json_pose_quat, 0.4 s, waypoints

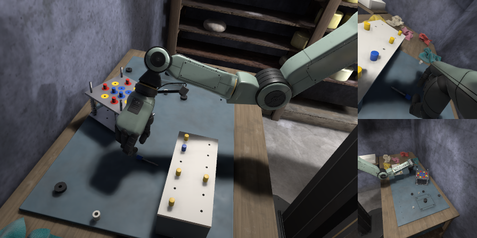R 688 201 947, 0 0 -100, 27 96 0, 10, tips 22 35 129, 23 77 131, 8 52 89, -13 48 79. Base. Camera 547 664 1493, 5 -75 -66, -98 -17 12
{"arm": {"position": [0.688, 0.201, 0.947], "rotation": [0.000, 0.137, 0.991, 0.000], "gripper": 0.010, "thumb": [0.022, 0.035, 0.129], "index": [0.023, 0.077, 0.131], "middle": [0.008, 0.052, 0.089], "ring": [-0.013, 0.048, 0.079]}, "base": [0.000, 0.000, 0.000]}

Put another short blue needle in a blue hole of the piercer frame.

{"arm": {"position": [0.688, 0.199, 0.891], "rotation": [-0.001, 0.128, 0.992, 0.000], "gripper": 0.012, "index": [0.023, 0.078, 0.131], "ring": [-0.013, 0.049, 0.079]}}
